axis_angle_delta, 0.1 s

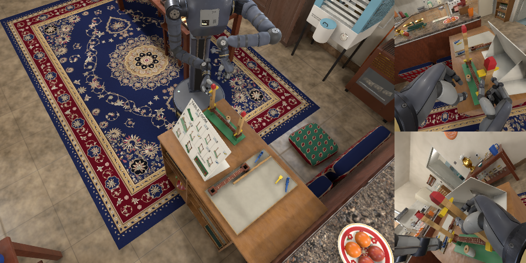R 555 -41 235, 86 50 -7, 50 -86 0, 0, tips 17 44 120, 14 74 126, 7 45 63, -10 43 56, -22 42 51. L 502 17 287, 21 -31 -93, -83 -56 0, 11, tips 15 -27 125, 15 -62 125, 7 -44 74, -10 -40 66, -22 -39 59. Base. Camera 1529 -369 1499, -48 12 -87, 17 98 4

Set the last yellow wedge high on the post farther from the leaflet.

right position: 0.1 -0.1 0.1; rotation: 0.76 0.53 -0.38 0.2; gripper: 0.0; thumb: 0.4 2.8 -1.8; index: 0.9 -4.6 -1.9; ring: 0.0 0.0 0.0; little: 0.1 0.0 0.0
left position: -0.1 0.2 -0.1; rotation: 0.64 0.74 -0.21 0.2; gripper: 1.2; thumb: 0.0 0.0 0.0; index: -0.1 -0.4 0.1; middle: 0.0 0.0 -0.1; ring: 0.0 0.0 0.0; little: 0.0 0.0 0.0
base: 0.0 0.0 0.0
